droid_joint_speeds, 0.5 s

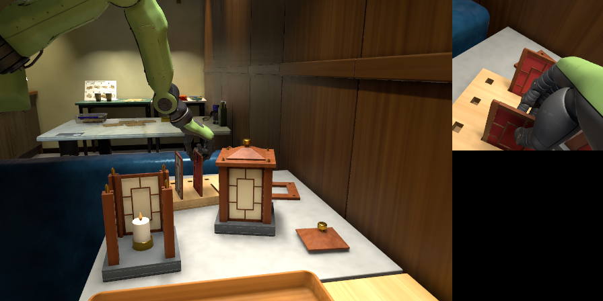R joints -53 138 113 -23 162, 517 -316 143, 5 24 -97, 95 -32 -3, 15, tips 15 31 124, 24 61 125, 6 61 125, -10 40 66. Torso joints 696. Base. Camera -12 -1107 402, 61 75 -25, 78 -63 0

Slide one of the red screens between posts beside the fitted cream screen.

[0.00, 0.00, 0.00, 0.00, 0.00, 0.99, 0.000, 0.010, 0.001, 0.000, -0.017, 0.000, 0.000, -0.016, 0.000, 0.000, 0.000, 0.000, 0.000, 0.000, 0.000, 0.000]
